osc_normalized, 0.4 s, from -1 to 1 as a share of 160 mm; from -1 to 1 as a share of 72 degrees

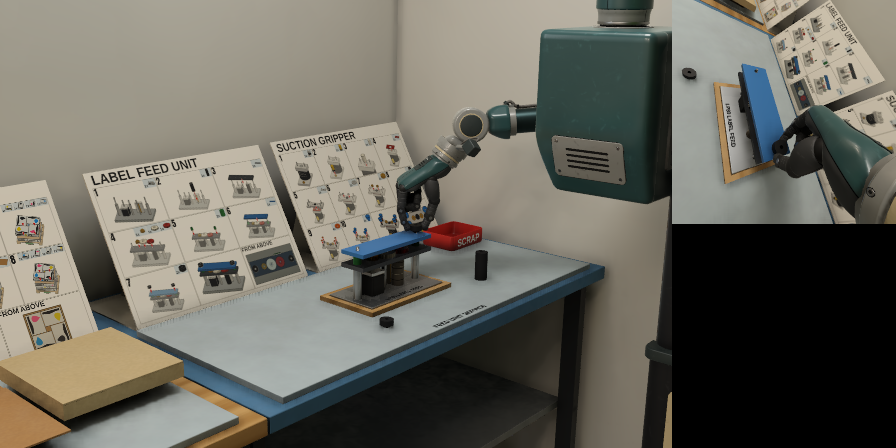R 544 -177 136, 1 -1 -100, 67 75 0, 8, tips 13 30 124, 15 64 126, 6 44 65, -9 41 58, -21 40 53. Base. Camera -529 1175 597, 67 -70 -26, -72 -69 0

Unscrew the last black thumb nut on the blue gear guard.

[0.000, 0.002, 0.001, -0.002, 0.000, 0.546, 1.00, 0.000, 0.000, 0.000, 0.000, 0.000, 0.000, 0.001, 0.007, -0.015, -0.003, 0.005, -0.006, -0.001, 0.003, -0.007, 0.000, 0.000, 0.000]
